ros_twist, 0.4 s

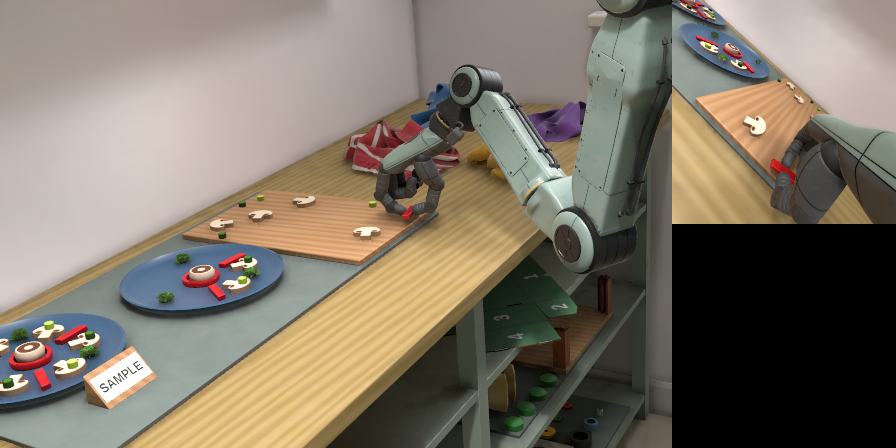R 543 -163 28, 3 1 -100, 98 18 3, 2, tips 22 39 129, 24 68 131, 8 52 82, -14 49 73. Base. Camera -275 1278 627, 53 -78 -34, -84 -53 -10

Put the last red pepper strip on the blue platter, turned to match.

twist: {linear: {x: 0.085, y: 0.118, z: 0.060}, angular: {x: -0.01, y: 0.01, z: -0.40}}
gripper: {position: 0.001}
thumb: {thumb_x: 0.003, thumb_y: 0.003, thumb_z: 0.001}
index: {index_x: 0.000, index_y: 0.000, index_z: 0.000}
middle: {middle_x: 0.000, middle_y: 0.000, middle_z: 0.000}
ring: {ring_x: 0.000, ring_y: 0.002, ring_z: -0.004}
cmd_vel: {linear: {x: 0.000, y: 0.000}, angular: {z: 0.000}}
